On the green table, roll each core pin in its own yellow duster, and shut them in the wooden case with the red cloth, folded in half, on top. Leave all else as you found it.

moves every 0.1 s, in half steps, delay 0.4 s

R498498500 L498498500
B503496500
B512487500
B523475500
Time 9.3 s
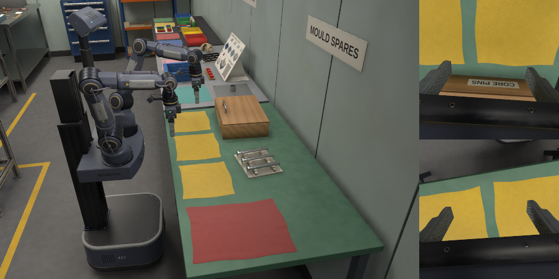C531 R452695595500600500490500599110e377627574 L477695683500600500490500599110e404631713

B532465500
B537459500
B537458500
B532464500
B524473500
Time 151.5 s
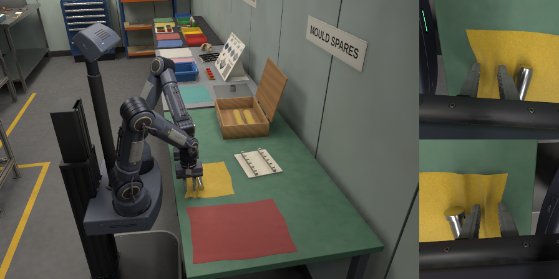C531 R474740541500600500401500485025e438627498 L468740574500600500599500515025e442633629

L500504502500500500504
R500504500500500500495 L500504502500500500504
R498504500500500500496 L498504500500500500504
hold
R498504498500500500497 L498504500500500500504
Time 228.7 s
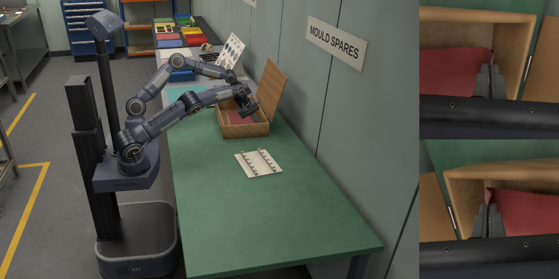C531 R561727669554584505416554492002e472669612 L555727724554584505584446508002e449654716

R485444496501500504500 L488444498501500504500
R481438497499500506500 L483438496501500506500
R477432495499500506500 L475432497499500506500
R469438494499500506500 L469436494499500506500
R465438495499500504500 L465436495499500506500
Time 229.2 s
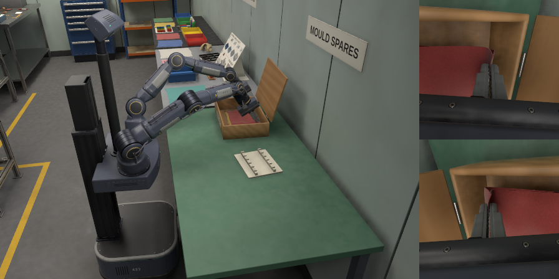C531 R560721669553585505416553492002e471667612 L554721724553585505584447508002e447652715

R459438494501500504500 L461438494501500506500
R455444494501500506500e486470484 L455444494501500504500
R449448493499500506500e485470480 L449448493501500504500
R444454492499500506500e481466481 L445452494499500506500
R442456492 L444454492499500506500
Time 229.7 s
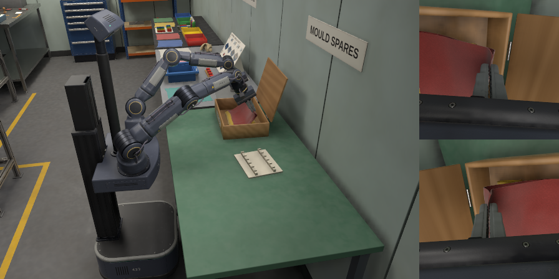C531 R552705668549587505413549491002e467660611 L547705723548588505587452508002e441645714

R438460491501502504500 L440460492499500506500
R436468491499502506500 L436468491
R432472492499500506500 L432474492501500506500
R432476494499500506500 L430476492501500506500
R434484493501500506500 L434482493499500506500
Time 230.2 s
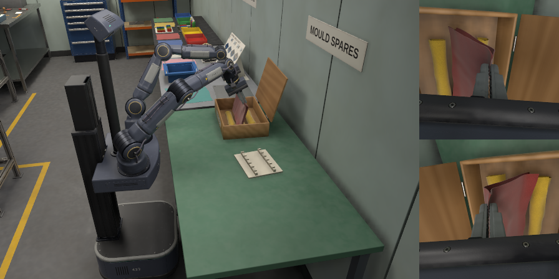C531 R538693667545589504411545492002e461650605 L533693722544590504589456508002e429637714

R444492492501500506500 L445490494499500504500
R458496492 L457496494501500504500
R469496494498500502500 L469496496501500504500
L484498498
R494500499 L494500499
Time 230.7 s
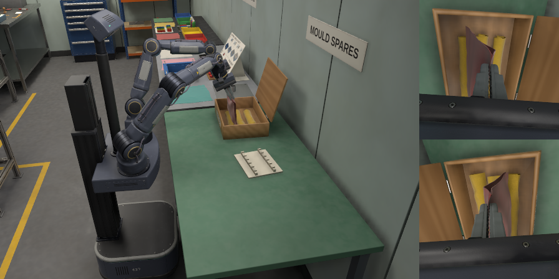C531 R522689665540591504409540492002e454641598 L517689720540591504591459509002e415631714

R502512498 L502510498
R506524499 L506522499
R522530499502500498500 L522530501500500498500
R540530500501500496500 L539530502501500496500
R553526502501500494500 L553528502501500494500
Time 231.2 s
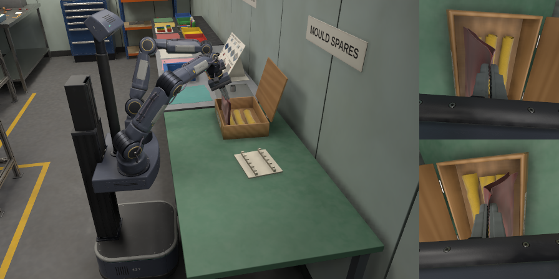C531 R519689665539592503409539491002e452640597 L513689720539592504592461509002e412630713

R557526504 L557526504501500494500
R557524504501500494500 L557526504501500494500
R557528502501500494500 L557526504501500492500
R555530502501500492500 L555530502501500492500
R553532502501500492500 L551532503501500494500
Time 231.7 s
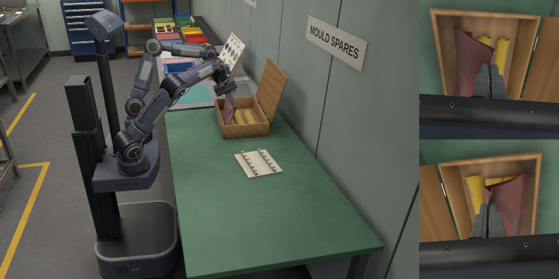C531 R529697666542591504410542491002e457645600 L524697721541591504591458509002e421634714

R551536503 L551536503501500494500
R547540503501500494500 L547538503501500494500
R543544502501500492500 L543544502501500492500
R538548501501500492500 L536548501501500492500
R533552501501500494500e523538507 L533552501501500494500
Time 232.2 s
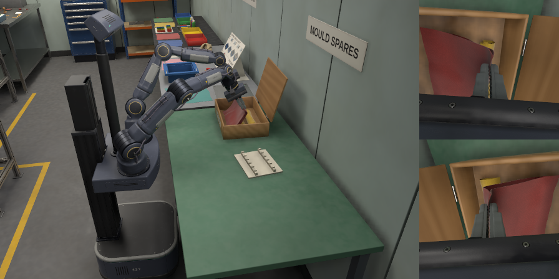C531 R543705667546589504412546492002e464654606 L538706722546589504588454508002e434640715

R529552502501500494500 L531552502501500494500
R524548501501500494500 L524548501501500494500
R518542499501500494500 L516542500501500494500
R512532498501500494500 L510532501501500494500
R506524499 L508522499
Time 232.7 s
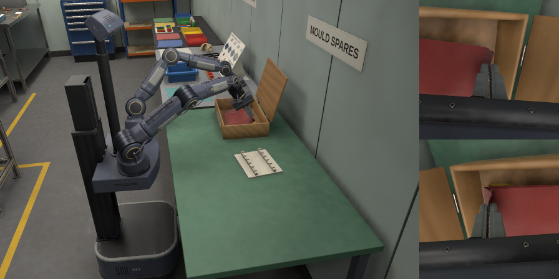C531 R553717668551586505414551492002e468660608 L547717723550586505586449508002e441646715

R502512498 L504510497
hold
L498496498
hold
hold
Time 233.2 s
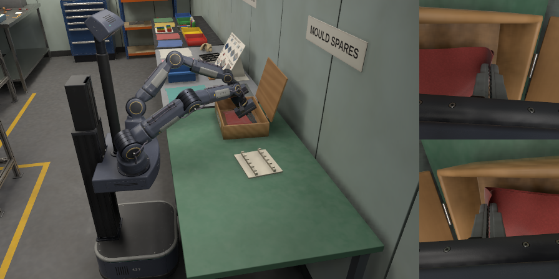C531 R557727668554584505416554492002e471666609 L552727724554584505584446508002e446651716

hold
R502496498500500498515 L502496498500500500516
R504494499 L504494499
R502496500500500500500
R500494498500500500517 L500494498500500498517
R502482498 L502484498
R502468498 L502468498
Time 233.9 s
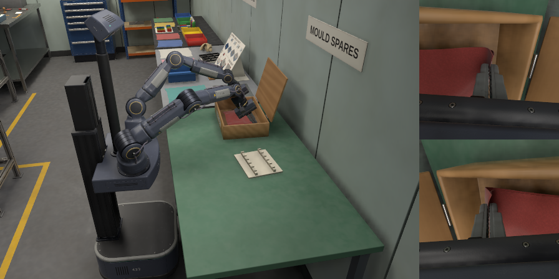C531 R557726668555584505417555492002e471666610 L552726724554584505584446508002e446651716

R496452499 L498450498
R488438498500500500503 L487438496500500500503
R477432495 L479434495
R471436492500500502500 L473436494500500502500
R463442483501500506500 L464442489501500506500
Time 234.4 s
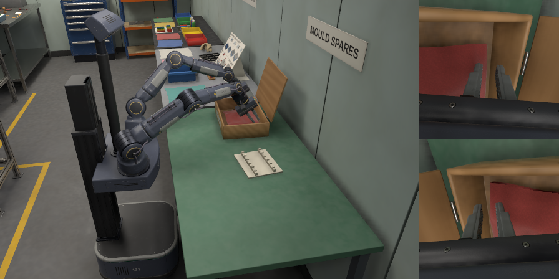C531 R558721668554584505417555492019e470665610 L553721724554584505583445508019e445650716

R456448476500500512503 L457446482500500512503
R451452471498500514500 L450452479500500516500
R452456473498500516500 L450454479498500516500
R454458474498500514500 L455458480498500514500
R460464475500500512500 L459462482498500512500
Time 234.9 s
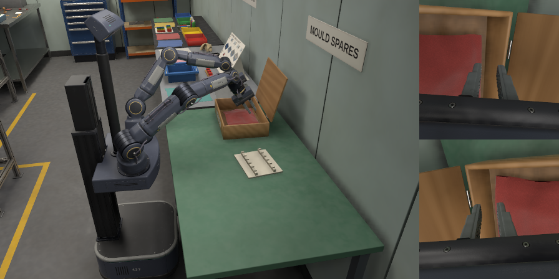C531 R550705666551586505414551492025e466656606 L545706722551586505586449508025e438643714

R469472480499500510500 L469470484499500510500
R478482485499500508503 L478478489501500506503
R489490494 L489490495501500504500
L493496497
hold
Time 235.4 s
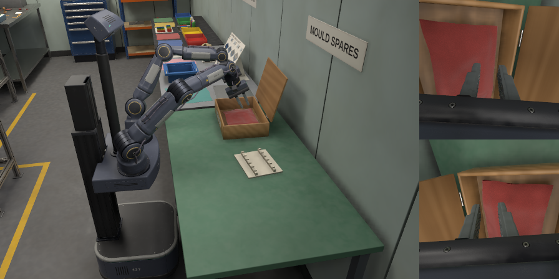C531 R540696660541591504409541491025e462650601 L535696717540591504591459509025e433639712

hold
hold
hold
R501496494508502501500 L497488492499500496500
R504494487516504500504 L494478485501500492500
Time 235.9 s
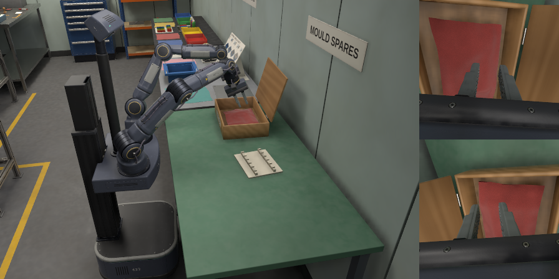C531 R539695659539592504408539491028e462649601 L533695717539592504592461509028e432638712

R507490479524508501500 L488464473503500490500
R507488477531510502503 L487456467502500488497
R511488476533510501500 L487452466500500486497
R511488476535510501504e503496435 L487454466500500486500
R511488478533510501500 L487454467502500486500
R510488474533510501500 L487452467502500484500
R509488477533510501500 L485452468502500484500
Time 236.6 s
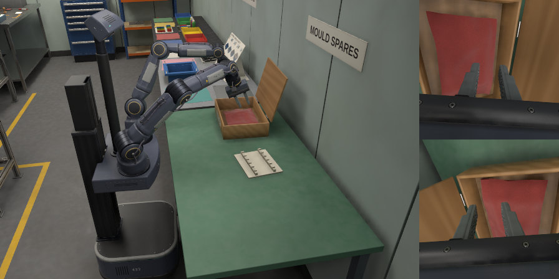C531 R541693656539590518408539504035e462647589 L532688712546589505588454508028e425634710

R511488476535510501506 L485454468502500486500
R511486478535510501500 L487454466500500486500
R513486476533510501503 L489454467500500486500
R511484476533510501500 L488458471502500488500
R511486476533510501503 L488462475503500490500
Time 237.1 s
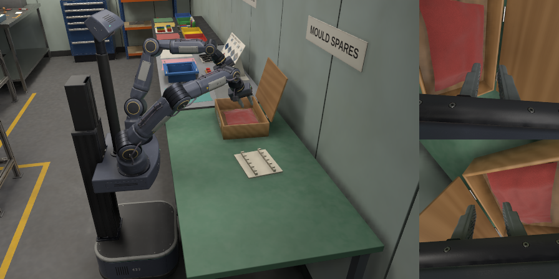C531 R544690650540582540409534523045e461646574 L529676703558581506581442508025e416630709

R510488474533510501500 L491472481501500492500
R511486476533510501503 L494480485499500494500
R515486478535510501500 L495490493499500496500
R518486481535510501500
R527492490533508501500 L498498500
